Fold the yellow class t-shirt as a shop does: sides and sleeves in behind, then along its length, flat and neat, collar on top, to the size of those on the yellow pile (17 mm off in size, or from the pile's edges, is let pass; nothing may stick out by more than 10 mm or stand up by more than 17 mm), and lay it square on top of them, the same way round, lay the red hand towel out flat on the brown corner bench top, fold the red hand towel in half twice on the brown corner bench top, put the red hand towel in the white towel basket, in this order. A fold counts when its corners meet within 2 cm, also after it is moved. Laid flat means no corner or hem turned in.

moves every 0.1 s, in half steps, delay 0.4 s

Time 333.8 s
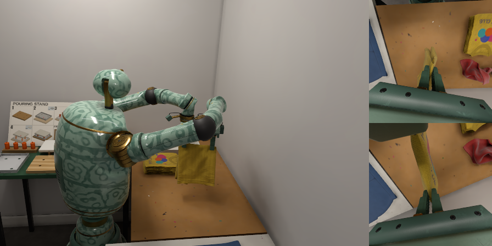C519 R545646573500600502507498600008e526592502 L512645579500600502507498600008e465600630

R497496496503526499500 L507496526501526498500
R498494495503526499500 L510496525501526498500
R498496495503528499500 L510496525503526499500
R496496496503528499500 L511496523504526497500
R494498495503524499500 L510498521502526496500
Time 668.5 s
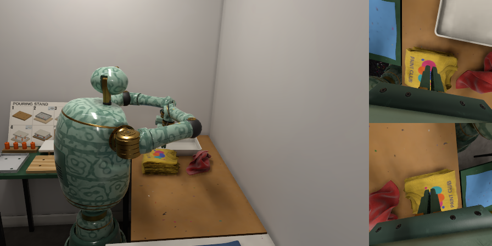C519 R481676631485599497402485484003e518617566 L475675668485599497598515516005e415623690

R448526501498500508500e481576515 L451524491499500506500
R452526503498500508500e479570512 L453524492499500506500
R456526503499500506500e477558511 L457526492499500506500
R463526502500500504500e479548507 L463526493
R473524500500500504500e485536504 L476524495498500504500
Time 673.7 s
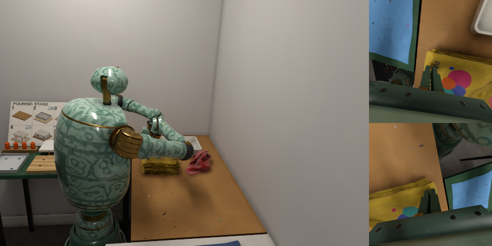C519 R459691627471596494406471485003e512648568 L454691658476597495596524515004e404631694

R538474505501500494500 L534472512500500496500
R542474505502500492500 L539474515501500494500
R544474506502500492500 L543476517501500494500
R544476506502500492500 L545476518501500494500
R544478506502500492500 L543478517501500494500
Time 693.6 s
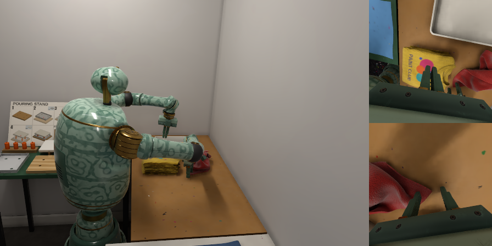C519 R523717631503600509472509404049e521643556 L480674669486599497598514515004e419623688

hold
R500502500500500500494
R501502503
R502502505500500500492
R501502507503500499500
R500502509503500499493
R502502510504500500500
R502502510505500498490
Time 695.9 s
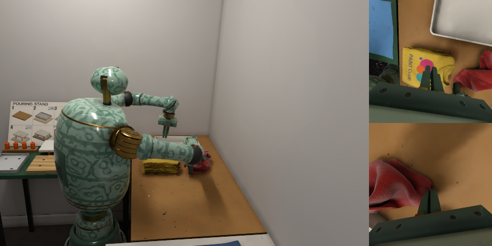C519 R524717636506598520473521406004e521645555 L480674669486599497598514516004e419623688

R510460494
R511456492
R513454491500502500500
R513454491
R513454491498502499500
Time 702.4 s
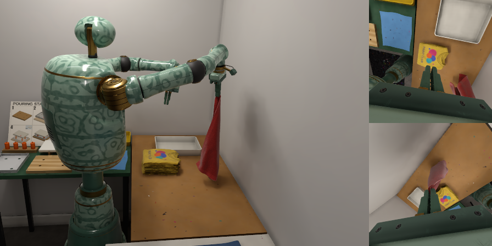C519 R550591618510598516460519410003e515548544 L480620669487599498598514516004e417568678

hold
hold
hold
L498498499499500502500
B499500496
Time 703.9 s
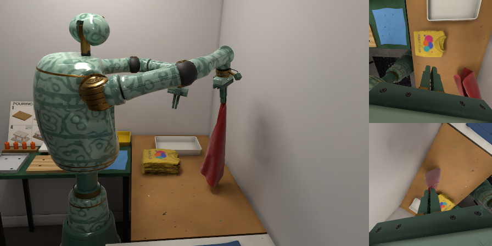C519 R554590579513598513442519420003e505546518 L495619644485599500599514495004e433566667

R500500504499500502500 B489496464
B494498480
hold
hold
hold
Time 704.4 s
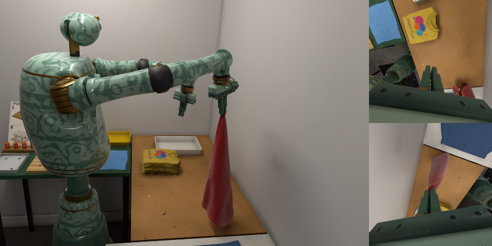C519 R547590538516598511426519435003e486546487 L505619614486599504595515474004e450566649

hold
hold
hold
hold
hold
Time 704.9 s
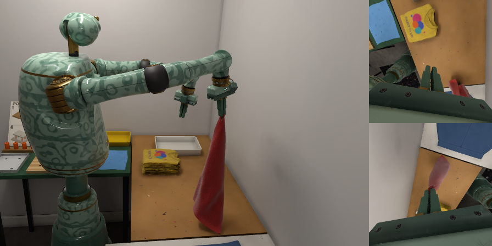C519 R547590535515598510425518436003e483546484 L506619611486599504595514472004e452566646

hold
hold
hold
hold
hold
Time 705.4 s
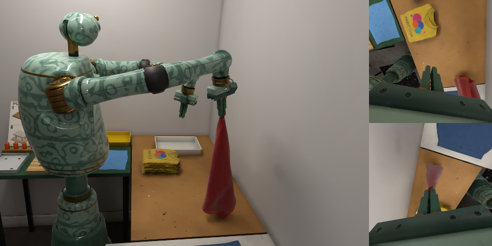C519 R547590535515598510425518436003e483546484 L506619611486599504595514472004e452566646

hold
hold
hold
hold
hold
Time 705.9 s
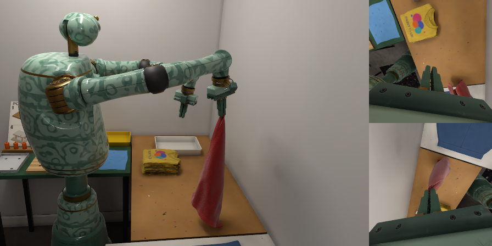C519 R547590535515598510425518436003e483546484 L506619611486599504595514472004e452566646

hold
hold
hold
hold
hold
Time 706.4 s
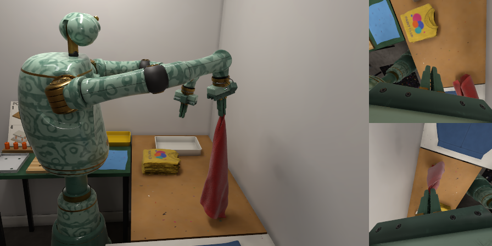C519 R547590535515598510425518436003e483546484 L506619611486599504595514472004e452566646

hold
hold
hold
hold
hold
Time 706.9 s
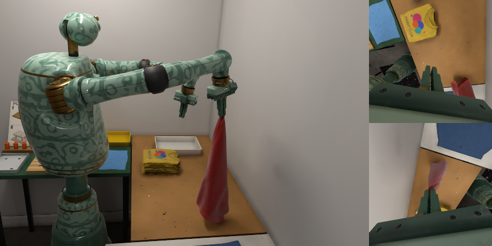C519 R547590535515598510425518436003e483546484 L506619611486599504595514472004e452566646

hold
hold
hold
hold
hold
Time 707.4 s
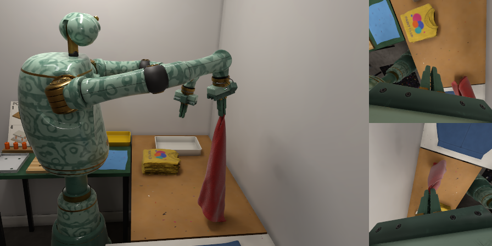C519 R547590535515598510425518436003e483546484 L506619611486599504595514472004e452566646

hold
hold
hold
hold
hold
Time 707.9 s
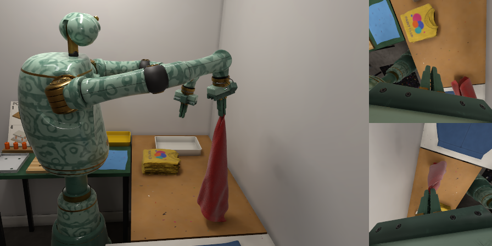C519 R547590535515598510425518436003e483546484 L506619611486599504595514472004e452566646

hold
hold
hold
hold
hold
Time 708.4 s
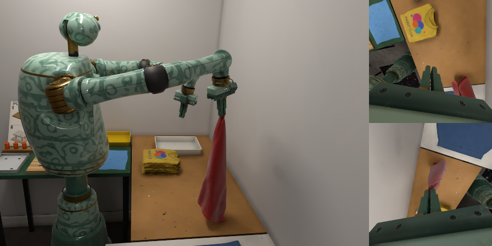C519 R547590535515598510425518436003e483546484 L506619611486599504595514472004e452566646

hold
hold
hold
L501502498498498499500
L504504496496498498505
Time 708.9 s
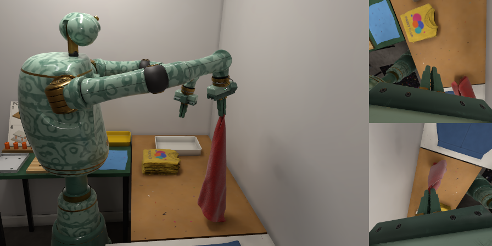C519 R547590535515598510425518436003e483546484 L506619611486599504595514472004e452566646

L509508491493496496500
L512512486487492494508
L515518483483490494500
L519520480481490493507
L523524476479488492500
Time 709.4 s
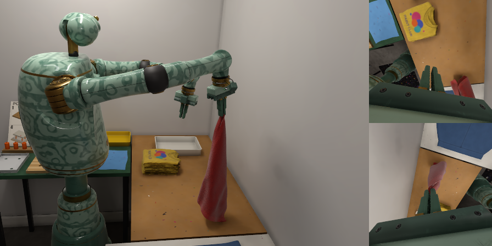C519 R547590535515598510425518436003e483546484 L507620610487599501595512473008e452567646

L525526472477486493507
L528528471475484492500
L529530469473484491508
L529530469470484492500
L529532468470484492507
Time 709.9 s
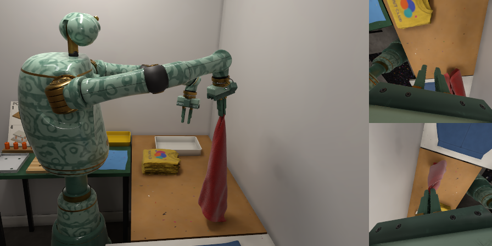C519 R547590535515598510425518436003e483546484 L512625605494599484598503480028e452573646

L529532468470486494500
L529530469470486494507
L528530471471486495500
L528528471473486496505
L524524474475488497500
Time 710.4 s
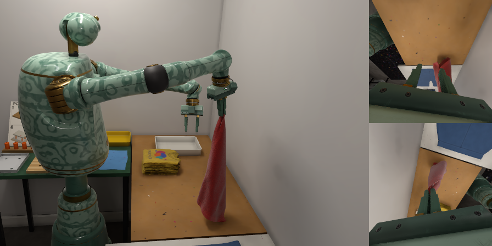C519 R547590535515598510425518436003e483546484 L520634597505591459600493495043e451583645

L520522477477490497504
L517520479481492497500
L513516482485494499500
L510510489489494499500
L505506494494496499500
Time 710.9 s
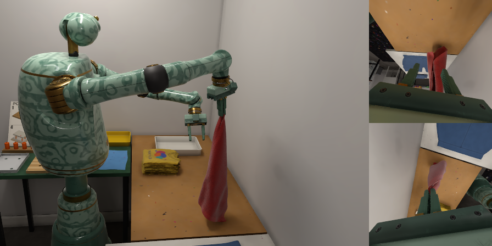C519 R547590535515598510425518436003e483546484 L529642589514577437599489510059e450595638

hold
hold
L498498499
hold
hold
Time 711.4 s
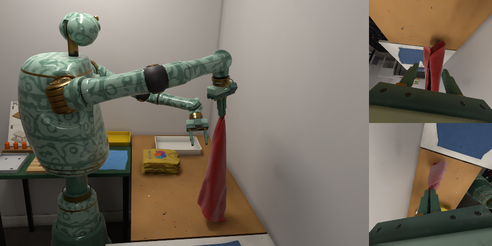C519 R547590535515598510425518436003e483546484 L531645586518571432598490514059e451598635

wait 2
R498496499 L498500499498500499500
R496494498500498500500
R494492499498496499500 L497502496
R492490498499494497500 L496502496497502501500
R489486495499492497500 L492504494
R487482494499490497500 L492506494495502502500
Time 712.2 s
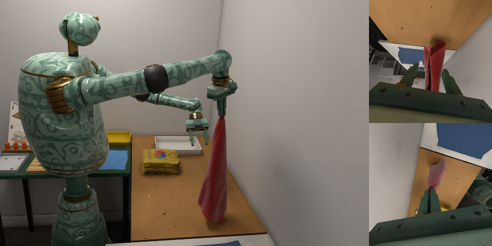C519 R547590535515598510425518436003e483546484 L531645586518570431598489514059e450598635

R486478493498488499500 L491508491495502502500
R483474494498484499500 L487510489495502502500
R479472492497482496500 L487510489493502501500
R478468491496480494500 L486510488490502502497
R476464490496478496500 L485512486490504502500
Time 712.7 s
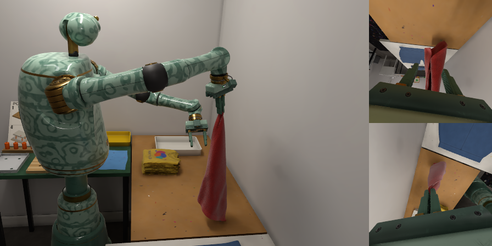C519 R545587534516598510430519432003e482544481 L530646585516569429599490513059e450599634

R477462488497478496500 L483516485492504503500
R476462490497478496500 L483514485490504502500
R474462489496476496500 L483516485489504504497
R474462489496476496500 L482516487489504504500
R474462489496478496500 L485514486490504502500
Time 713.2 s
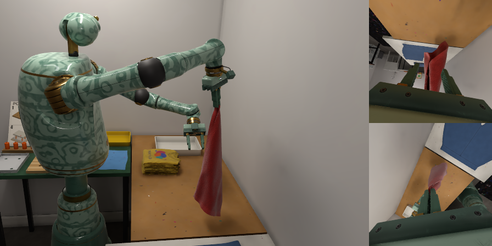C519 R540579531518598510443519420003e480539475 L527650582513564424599493511056e449603633

R476464490496478496500 L485514486492502503500
R478468491496478496500 L484512488492502503500
R480470490496482496500 L486512488493502501500
R483472494497484496500 L489510490493502501497
R485478495497486496500 L491508491495502502500
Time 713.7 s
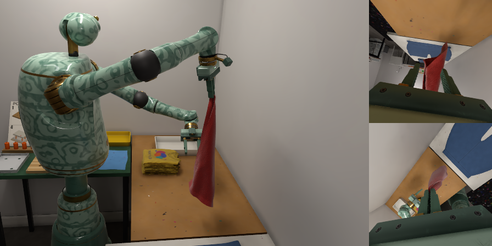C519 R533569529520597511463518409003e476533470 L523654578508557418600496508053e448607630

R487482494496490498500 L492506494496502500500
R489484495498492499500 L494506495497502501500
R492488498498492499500 L494504495497502501500
R495492497 L496502496
R496494498500498500500 L496502498
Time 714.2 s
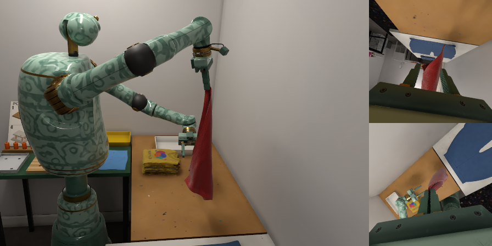C519 R528562527522597511480516403003e473529466 L519658575506551414600499506050e447610627

hold
hold
hold
hold
hold
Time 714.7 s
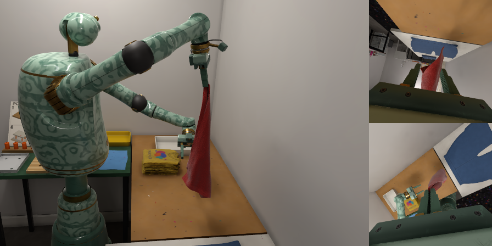C519 R527559526522597511485515402003e471527465 L518659573505550413600499505050e447610626

hold
hold
hold
hold
hold
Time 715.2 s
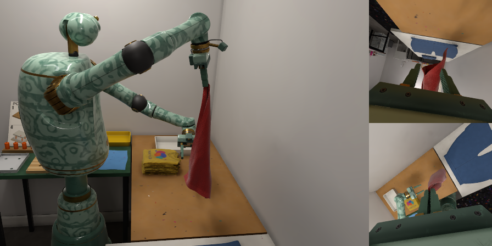C519 R527559526522597511485515402003e471527465 L518659573505550413600499505050e447610626

hold
hold
hold
hold
hold
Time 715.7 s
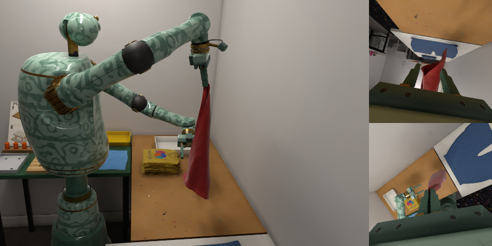C519 R527559526522597511485515402003e471527466 L518659573505550413600499505050e447610626

hold
hold
hold
hold
hold
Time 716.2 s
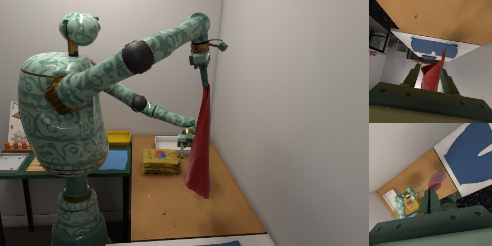C519 R527559526522597511485515402003e471527466 L518659573505550413600499505050e447610626

hold
hold
hold
hold
hold
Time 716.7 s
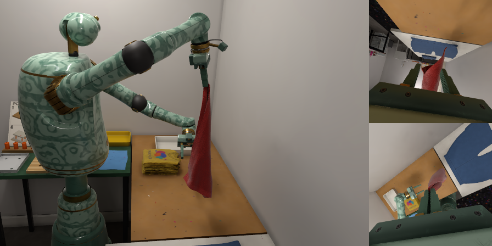C519 R527559526522597511485515402003e471527466 L518659573505550413600499505050e447610626

hold
hold
hold
hold
hold
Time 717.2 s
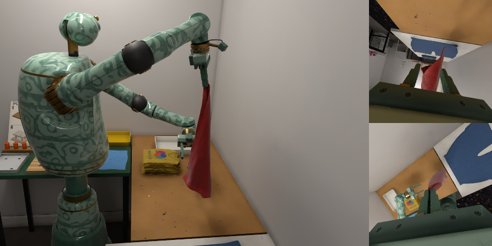C519 R527559526522597511485515402003e471527466 L518659573505550413600499505050e447610626

hold
hold
hold
hold
hold
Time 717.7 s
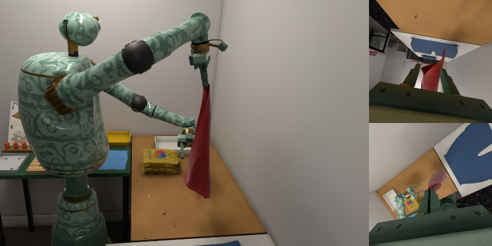C519 R527559526522597511485515402003e471527466 L518659573505550413600499505050e447610626

hold
L497498496497498501500
L494496490497494501500
L491492482498490499500e478514531
L487490476496488498497e471518537
L482488469495486497500
L482486464495482497500
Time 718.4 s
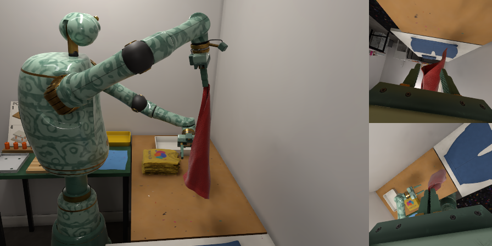C519 R527559526522597511485515402003e471527466 L518659573505549413600499505050e446611626

L480484459492480498500
L477484455490480497496
L477484455490480497500
R498498499 L477484455489480499500
L478486458487480498500
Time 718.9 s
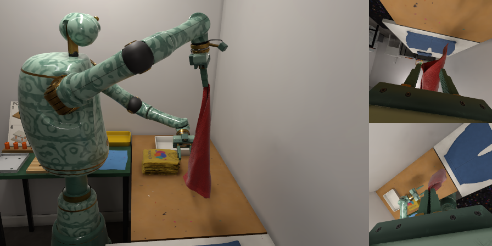C519 R527559526522597511485515402003e471527466 L514656564518545413598498520047e436618636

L479486461488482496500
L482486464490486497500
L486488471490490497497
L490492479492492498500
L493496488496494500500
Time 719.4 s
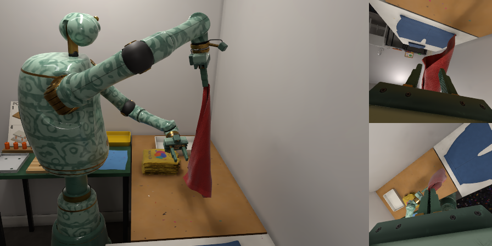C519 R527559526522597511485515402003e471527466 L509653553534537413593499536043e430622638

L496498494
hold
hold
hold
hold
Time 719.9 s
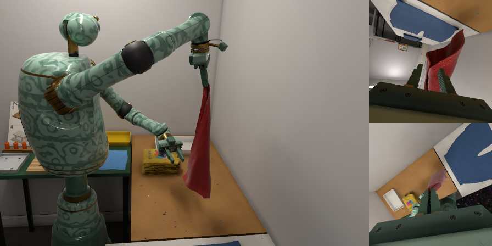C519 R527559526522597511485515402003e471527466 L505651546543529414589500545040e426625637

hold
hold
L502500492498500504500
L504502484496500507500
L509504473494500513500
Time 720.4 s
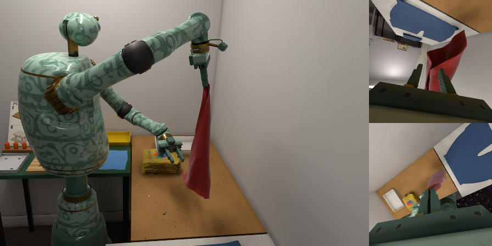C519 R527559526522597511485515402003e471527465 L505651546543529415589500545040e426625637

L512508466491498518497
L513508460490498520500
L514510458492498521500
L514508462494498517500e522494464
L512508466494498513500e519494467
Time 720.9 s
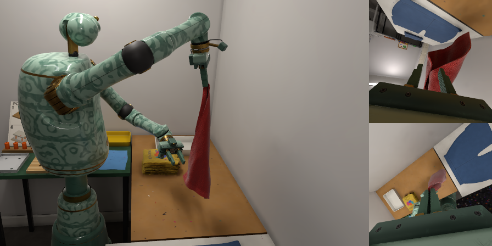C519 R527559526522597511485515402003e471527466 L507652540541529413589510545037e429626632

L510506471496498509500e513498469
L508506475e510500471
L507506477498498504500
L508506475498498504500
L509506478
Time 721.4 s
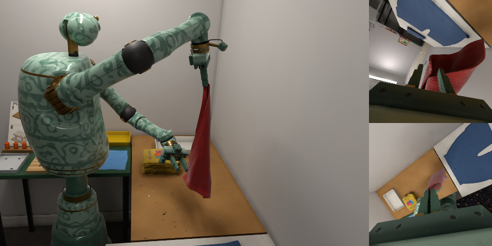C519 R527559526522597511485515402003e471527465 L511654530538529412585526545037e434625622

L508504479501498503500
L506504483
L504504487499500502500
L503502490
L503502495
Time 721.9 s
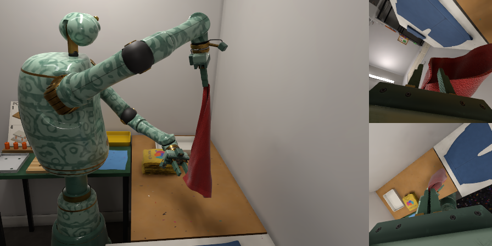C519 R527559525522597511485515402003e471527465 L514656524538529412584528546037e436625615

hold
hold
L498498499
hold
hold
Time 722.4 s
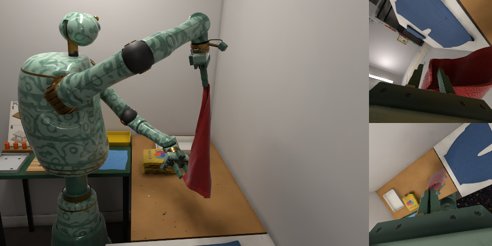C519 R527559526522597511485515402003e471527465 L515657522538529412584529546037e437625611

hold
L500500500499500502494
hold
hold
hold
